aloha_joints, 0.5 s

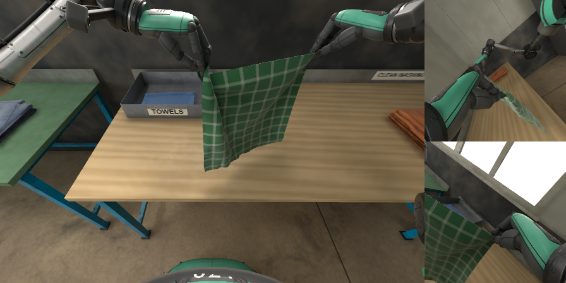R joints 40 40 2 110 64 -78 -1, 548 -260 403, 38 29 -88, 81 36 47, 0, tips 13 47 124, 23 51 126, 1 51 126, -13 47 121, -28 49 110. L joints 79 43 -56 94 126 -68 -46, 460 26 406, -2 -47 -89, 5 88 -47, 0, tips 14 -49 123, 22 -52 126, 6 -49 125, -13 -47 122, -27 -49 109. Torso joints 315. Base. Head 0 45. Camera 106 0 569, 67 0 -74, 0 -100 0
[1.382, 0.750, -0.970, 1.640, 2.203, -1.184, -0.807, 0.00, 0.014, -0.049, 0.123, 0.022, -0.052, 0.126, 0.006, -0.049, 0.125, -0.013, -0.047, 0.122, -0.027, -0.049, 0.109, 0.702, 0.704, 0.039, 1.914, 1.120, -1.354, -0.024, 0.00, 0.013, 0.047, 0.124, 0.023, 0.051, 0.126, 0.001, 0.051, 0.126, -0.013, 0.047, 0.121, -0.028, 0.049, 0.110, 0.315, 0.000, 0.000, 0.000, 0.001, 0.781]

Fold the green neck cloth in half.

[1.403, 0.640, -0.985, 1.544, 2.314, -1.362, -0.962, 0.00, 0.020, -0.082, 0.103, 0.019, -0.028, 0.115, 0.005, -0.039, 0.120, -0.013, -0.046, 0.122, -0.028, -0.050, 0.110, 0.757, 0.682, 0.033, 1.785, 1.258, -1.361, -0.216, 0.00, 0.021, 0.085, 0.103, 0.018, 0.027, 0.114, 0.005, 0.038, 0.119, -0.013, 0.047, 0.121, -0.028, 0.050, 0.110, 0.314, 0.000, 0.000, 0.000, 0.001, 0.781]
